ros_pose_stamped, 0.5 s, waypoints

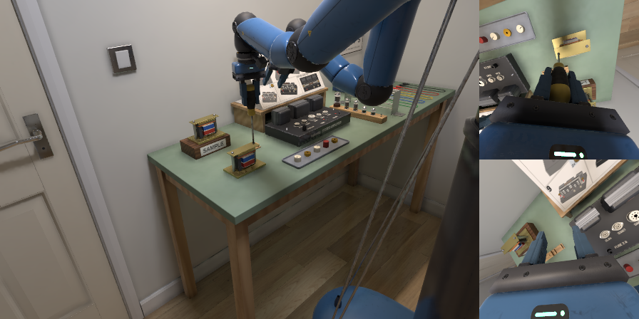R 448 -476 236, 45 -32 -83, -84 -45 -28, 50. L 476 -252 235, 0 0 -100, 86 52 0, 30. Base. Camera 211 691 538, 28 -84 -47, -96 -28 -7
right_pose: {position: {x: 0.4481, y: -0.4755, z: 0.2359}, orientation: {x: 0.802, y: -0.522, z: 0.290, w: 0.012}}
right_gripper: {position: 0.0503}
left_pose: {position: {x: 0.4765, y: -0.2518, z: 0.2349}, orientation: {x: -0.492, y: -0.870, z: -0.001, w: 0.000}}
left_gripper: {position: 0.0300}
base: {forward: 0.0000, left: 0.0000, turn_left: 0.000}

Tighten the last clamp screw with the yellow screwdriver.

right_pose: {position: {x: 0.4488, y: -0.4760, z: 0.2358}, orientation: {x: 0.802, y: -0.523, z: 0.290, w: 0.012}}
left_pose: {position: {x: 0.4750, y: -0.2543, z: 0.2325}, orientation: {x: -0.890, y: -0.455, z: -0.002, w: 0.000}}
left_gripper: {position: 0.0000}
base: {forward: 0.0001, left: 0.0002, turn_left: 0.000}
